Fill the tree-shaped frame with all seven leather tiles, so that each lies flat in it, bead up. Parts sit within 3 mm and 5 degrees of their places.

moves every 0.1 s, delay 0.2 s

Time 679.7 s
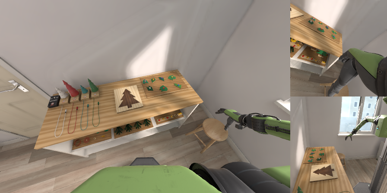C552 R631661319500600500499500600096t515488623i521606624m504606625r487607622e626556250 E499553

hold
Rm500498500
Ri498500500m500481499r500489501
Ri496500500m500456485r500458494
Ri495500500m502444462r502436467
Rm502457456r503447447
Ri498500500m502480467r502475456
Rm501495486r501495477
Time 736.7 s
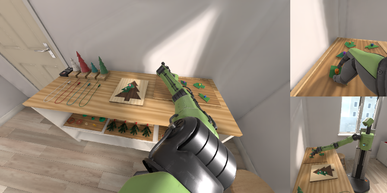C545 R561636432508584554599500485015t515526624i515568626m506544574r490540566e549596338 E451546

hold
Ri501493500
Rt500504500i501493500
Rt499504500i500493500
Ri500493500
Rt500503499i500495498
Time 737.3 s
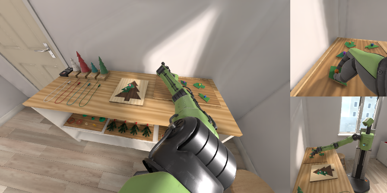C545 R561636432508584554599500485005t515531624i516559626m506544574r490540566e549596338 E451546

Rt501508497i502490496m500500498r500500498
Rt502514495i503486493m500500497r500500497
Rt502515495m500500497
Rt501516496i502486495m500500497r500500497
Rm500500497r500500497
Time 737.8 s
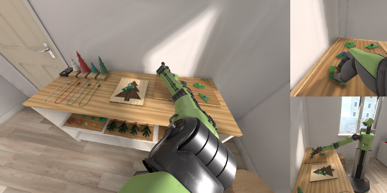C545 R561636432508584554599500485003t515532624i516557625m506544572r490541564e549596338 E451546

Rm500500497
Rt502514495i503485494m500500497r500500497
hold
R500498500i503484494m500500497r500501497
R500495500
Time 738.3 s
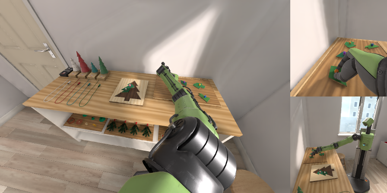C545 R561636432508584554599500485003t515533624i516557626m506544568r490541560e549596338 E451546

R500489500i502485495m500500497r500501498
R500481500500501499500
R500479500
R500482499t502514496m500501498r500501499
R500489499
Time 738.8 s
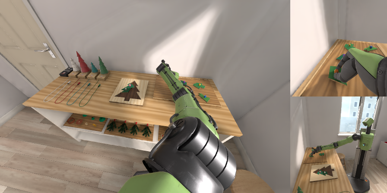C545 R561630433510584554599499484003t515533624i517557626m506544564r490542557e550595339 E451546

R500495499
R500499500500500500500
hold
hold
B504500497
B513500492
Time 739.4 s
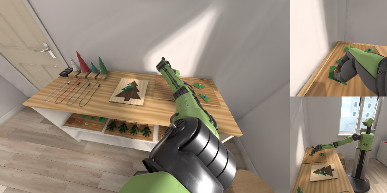C545 R561626432510584554599498483003t515533624i517557626m506545563r490543556e550593339 E451546

B520500487
B519500487
hold
hold
hold
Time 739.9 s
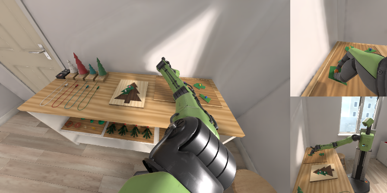C546 R562626432511584554599498484003t515533624i517557626m506545563r490543556e551593338 E451546

hold
hold
hold
Rt503515495
hold
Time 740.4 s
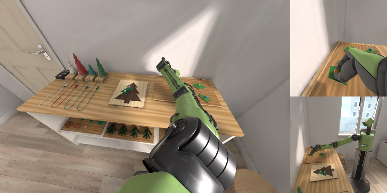C545 R561626432510584554599498484003t515533624i517557626m506545563r490543556e551593339 E451546

hold
R499500500
R497499500500499500500
R490498500501496499500
R480496499503492498500
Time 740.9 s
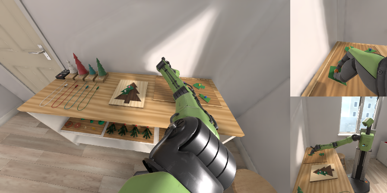C545 R561626432510584554599498484003t516533624i517557626m506545563r490543556e550593339 E451546

R470496497504487496500
R464495494504484496500
R463496492505483496500
R464497490505483497500
R466498488505483497500
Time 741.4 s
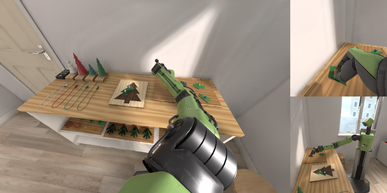C545 R547624431503580560600493504003t516533624i517557626m506545563r490543556e553597336 E451546

R468498487505483497500
R470499486505483497500
R472500484505483498500
R473500482505483498500
R474499481504483498500
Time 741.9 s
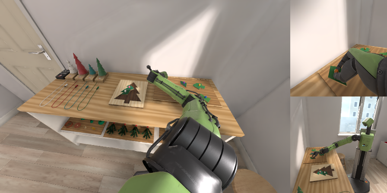C545 R529623424488574566593485534003t516533624i517557626m506545563r490543556e561599331 E451546

R475499480504483498500
R475500479503483498500
R476500478503482498500
R476500477502482499500
R476500476501482499500
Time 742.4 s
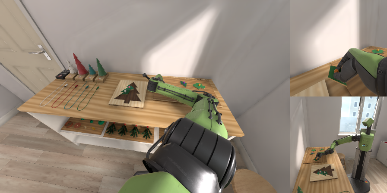C545 R515622413469570565577478560003t516533624i517557626m506545563r490543556e572594327 E451546

R475501476500482498500
R475502476499482498500
R475502475498483498500
R475502475498483497500
R476502475497482496500
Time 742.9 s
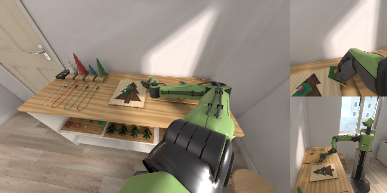C545 R502622400452570552552476582003t516533624i517557626m506545563r490543556e578579328 E451546

R476502475496482496500
R476504474496483496500
R477506475495484496500
R481507478494485496500
R486512486493487496500
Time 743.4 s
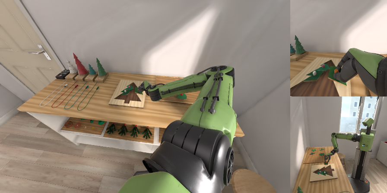C545 R489623385443577531522478595003t516533624i517557626m506545563r490543556e576562334 E451546

R493515493493491498500
R498514499493494499500
R500512501494496499500
R500508501496498499500
R500504500t502514496i501485494
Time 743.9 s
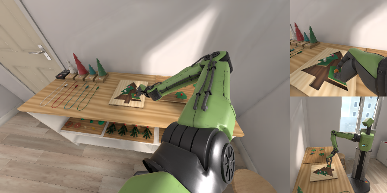C545 R483630379443581511503490599003t516533624i517557626m506545563r490543556e568551339 E451546

R500501500
hold
hold
Rt501512497i502489496r500501500
Rt500507498i501494498
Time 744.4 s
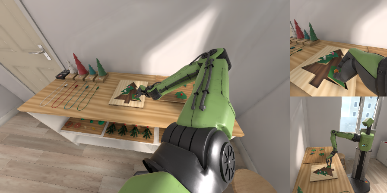C545 R483632379443582508502492600004t517532624i516556626m506545563r490543556e566549340 E451546

Rm500500501r500500501
Rm500499502
hold
Rr500499501
hold
R500500500500498500500
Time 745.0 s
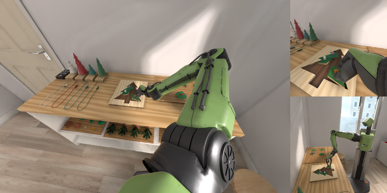C545 R484632379443582508502492600004t517532624i516557626m507544564r490543557e566549340 E451546

R500500500502494498500t499506498m500500501
R499500500504491496500
R499500500506490495500
R499501500505491496500
R499502501501495499500
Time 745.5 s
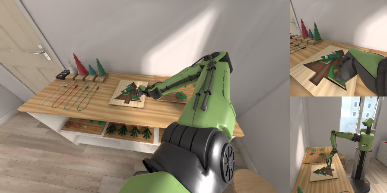C545 R483632379446584506492488599004t517532624i516557626m507544565r490542557e568551339 E451546

R500503501498499501500
R501505501496500502500
R500505501494500502500
R500505502494500501500
R499505501495500499500
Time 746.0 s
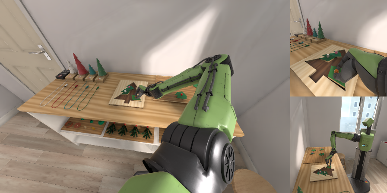C545 R484634380446584501486490598004t517532624i516557626m507544565r490542557e570553338 E451546

R499505501495500498500t498507499
R499504501496500497500
hold
R500501500
Rt501508497i502492497
